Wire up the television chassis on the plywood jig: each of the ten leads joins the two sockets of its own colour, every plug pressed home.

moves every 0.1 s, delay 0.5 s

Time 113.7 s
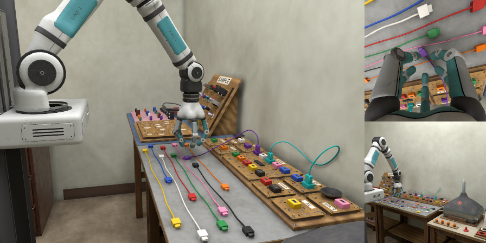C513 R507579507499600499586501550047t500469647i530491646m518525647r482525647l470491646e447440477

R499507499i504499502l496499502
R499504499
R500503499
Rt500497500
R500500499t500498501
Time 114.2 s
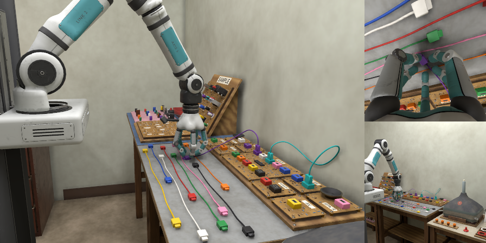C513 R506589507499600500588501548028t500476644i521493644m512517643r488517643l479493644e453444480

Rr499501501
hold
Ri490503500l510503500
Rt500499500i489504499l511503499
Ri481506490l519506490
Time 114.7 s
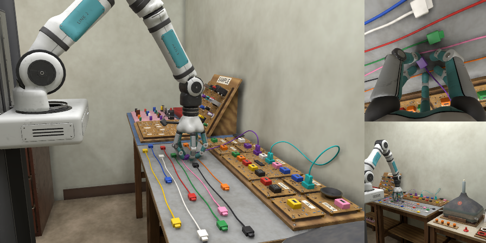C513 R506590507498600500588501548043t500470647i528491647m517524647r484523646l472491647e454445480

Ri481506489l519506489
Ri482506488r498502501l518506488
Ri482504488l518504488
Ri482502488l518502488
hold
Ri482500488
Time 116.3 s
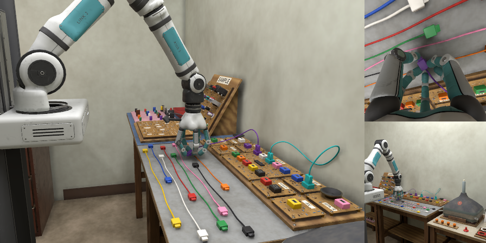C513 R510585509499600500588501548044t500469647i514498641m517524647r482525647l485498642e453444480

Rt500523495m490485493r511486494
Rt500529487m488484490r512484490
Rt500532480m488484489r512484490
Rt500528482i482497490m489485488r511484488l518498489
Rt500515490i482499488m491484487r509484487l519499488
Rt500514491i481499488m493483487r508483487l521499487
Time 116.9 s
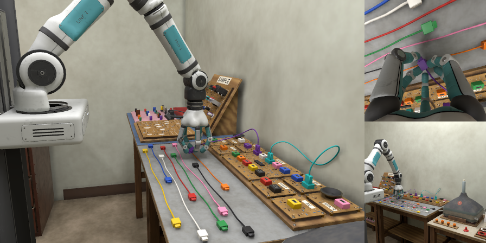C513 R510585509499600500588501548037t500474648i514499641m515521647r484522648l485498642e453444480

Rt500513492
hold
hold
hold
hold
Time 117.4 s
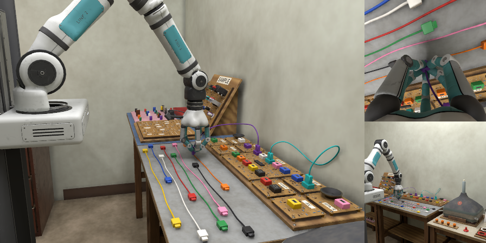C513 R510585509499600500588501548009t500490643i514499640m506511641r493512641l485500641e453444480

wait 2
R499491499
R501482499
R509470502500502499500
R520463506500505499500
R535470510500507499500
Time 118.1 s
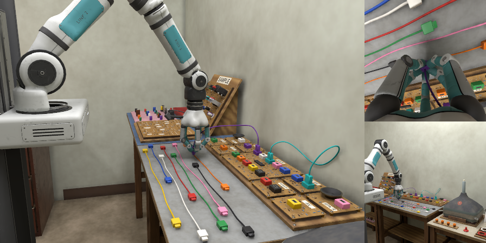C513 R510585509499600500588501548008t500489644i514498641m507510640r493510641l485499641e453444480

R547482513500508499500
R553492516500509499500
R554497516501509498500
R554499515501509498500
R553500515500508498500
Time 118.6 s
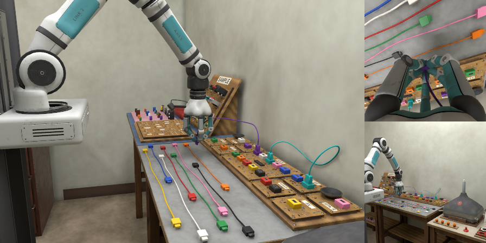C513 R517572511500600500590500543008t500489644i514498641m507510640r493510641l485499641e450441478

R551503515500506498500
R546506514501504498500
R531509509501502498500
R514510503
R504506500
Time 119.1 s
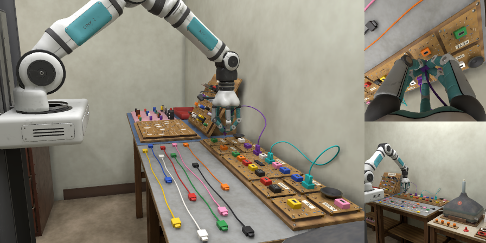C513 R547569520502600500596499528008t500489644i514498641m507510640r493510641l485499641e466459483

R501501499500500499500
hold
hold
hold
R499503499501501500500
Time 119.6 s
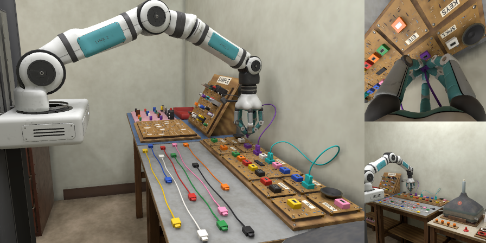C513 R564574525503600500597497522008t500489644i514498641m507510640r493510641l485499641e475474486

R500508499501502501500
R500510499
R499509499
R499506499
R499504499
R499504499
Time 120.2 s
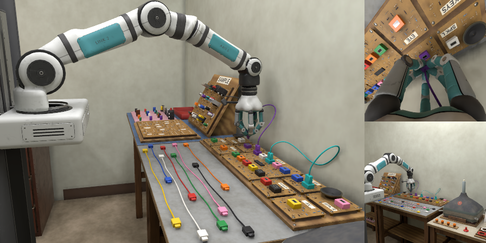C513 R564576525503600501598497521008t500489644i514498641m507510640r493510641l485499641e475475486

R499503499
R500502499
hold
hold
R499501499t500501500i496498500m501500502r499500502l506498499
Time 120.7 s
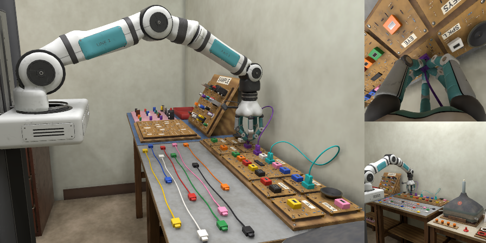C513 R564579525503600501598497521008t500489644i514498641m507510640r493510641l485499641e476477487

Rt500514491i484503491m491488491r509486490l518502490
Rt500526479i469507475m482475475r518474474l533506473
R499502499t500531473i464509466m479471466r521470465l538507464
Ri464509467m480472467
R499503499t500530474r520471466l537507465
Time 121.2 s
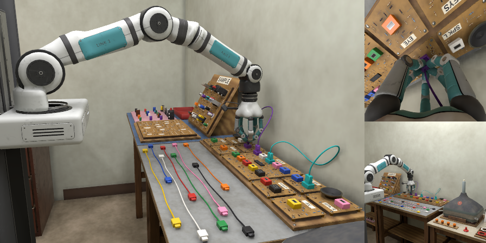C513 R564580525503600501598497521008t500489644i514498641m507510640r493510641l485499641e476477487

R499505499
R499506499
R499509499
R499510499
R499511499
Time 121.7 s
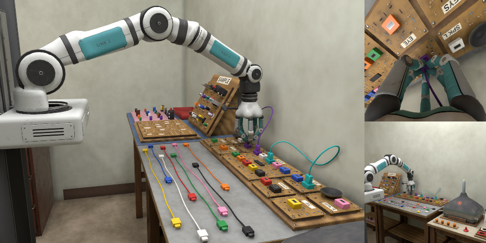C513 R564580525503600501598497521006t500489643i514499641m505509640r494510641l486499642e476478487

R499511499
R499512499
R499515499
R499517499
R499520499
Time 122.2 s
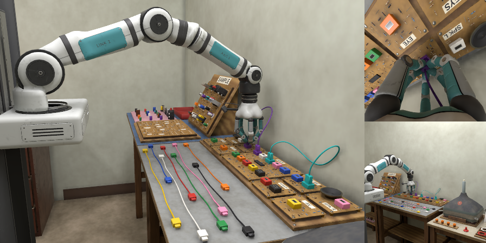C513 R564582525503600501598497521006t500489643i514499641m505509640r495510641l486499641e477479487

R499522499
R499524499
R499526499
R499527499
R502502500500500500500
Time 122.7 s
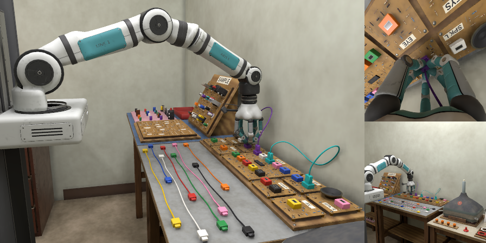C513 R564582525504600501598496521006t500489643i514499641m505509640r495509641l486500641e477479487

hold
hold
hold
hold
hold
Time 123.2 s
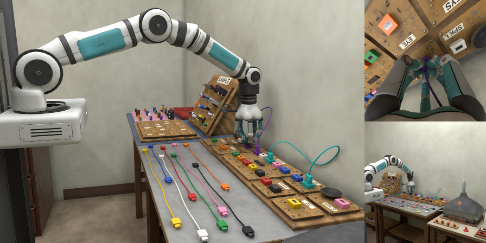C513 R564582525504600501598496521006t500489643i514499641m505509640r495510641l486500641e477479487

R500499499500500500500
hold
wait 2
R499498499
R499498499500500500500
hold
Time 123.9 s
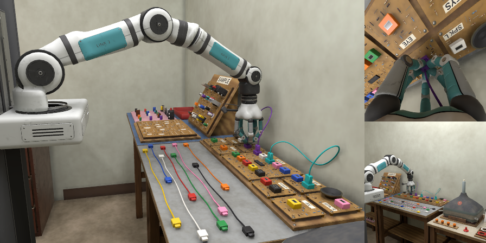C513 R564582525503600500598497521006t500489643i514499641m505509640r495509641l486499641e477478487

hold
Rt500529476i465508469m481472469r519472468l536506467
Rt500518486i475505482m488481482r513480481l526504481
Rt500497498i497498498m501499499r499499498l504498498
Rt500483503i512493505m511513506r489513505l488493505
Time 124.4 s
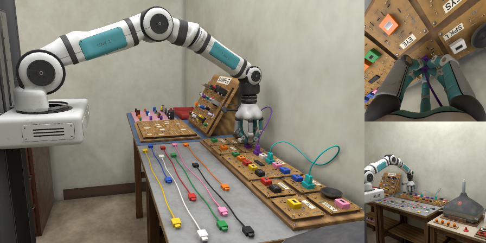C513 R564582525503600500598497521006t500489643i514499641m505509640r495510641l486500641e477478487

Rt500482503i515492505m512516506r488515506l486492505
Rt500484504i515492506m512515506r489515506l485491505
Rt500494501i507496502m505507502r495507502l492496502
Rt500499501i501499501m501501501r499502501l498499501
Rt500501500m499499500r500499500l501501500
Rt500501500i499501500
R500500499
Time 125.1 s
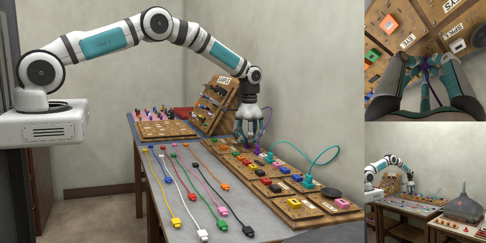C513 R564581525503600500598497521035t500473646i524493645m515520645r486520645l476493646e476478487

R501501499
R501502500501500499500
hold
R500498499
R500495499
R500492499
